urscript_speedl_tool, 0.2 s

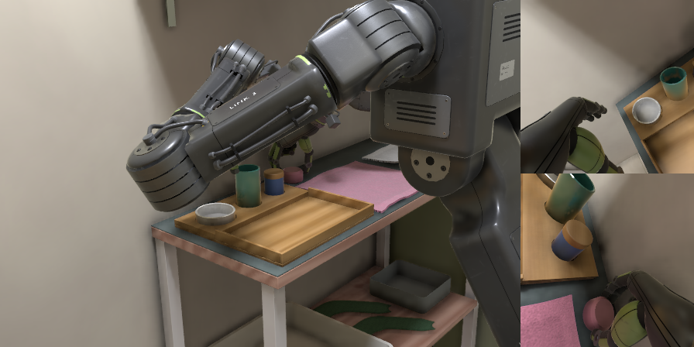R 60 513 1511, -2 98 19, -100 -1 -4, 49, tips 15 13 125, 24 77 126, 6 77 126, -10 40 66, -21 39 60. L -105 366 1140, 0 100 0, 74 0 -67, 96, tips 15 12 123, 21 -106 124, 4 -106 125, -13 -107 122, -28 -104 102. Base. Camera 544, -1 33 95, 100 4 0

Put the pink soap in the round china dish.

speedl(in_tool([0.000, 0.000, 0.000, 0.00, 0.00, 0.00]), a=5) # right
rq_move(171) # right
set_thumb([0.005, 0.070, -0.015]) # right
set_index([0.000, -0.031, -0.005]) # right
set_middle([0.000, -0.035, -0.010]) # right
set_ring([0.000, 0.000, -0.014]) # right
set_little([0.003, -0.002, -0.013]) # right
speedl(in_tool([0.000, 0.000, 0.000, 0.00, 0.00, 0.00]), a=5) # left
rq_move(0) # left
set_thumb([0.000, 0.000, 0.000]) # left
set_index([0.000, 0.000, 0.000]) # left
set_middle([0.000, 0.000, 0.000]) # left
set_ring([0.000, 0.000, 0.000]) # left
set_little([0.000, 0.000, 0.000]) # left
set_base([0.000, 0.000, 0.00])
